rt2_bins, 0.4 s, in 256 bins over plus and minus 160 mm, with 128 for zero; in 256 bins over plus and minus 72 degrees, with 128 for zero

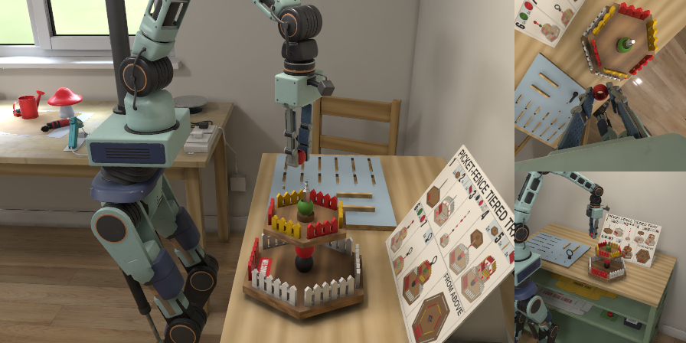R 433 -262 260, 0 1 -100, -55 -84 -1, 31. Base. Camera 446 -1336 701, -9 91 -41, 100 9 -2

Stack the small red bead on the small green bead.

0 138 64 145 128 128 128 217 128 128 128
